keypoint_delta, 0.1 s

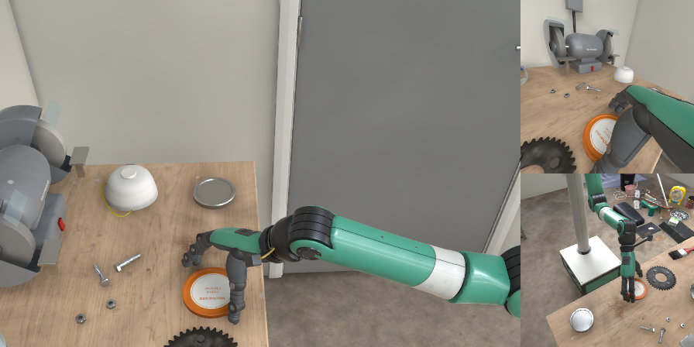R -79 856 668, -36 91 -19, -58 -6 81, 119, tips 21 -19 150, 30 134 151, 6 134 152. Camera 1760, 1 65 76, 100 -2 0

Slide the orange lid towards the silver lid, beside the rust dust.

R500500500495499508506500492t500513503i500487503m500488502
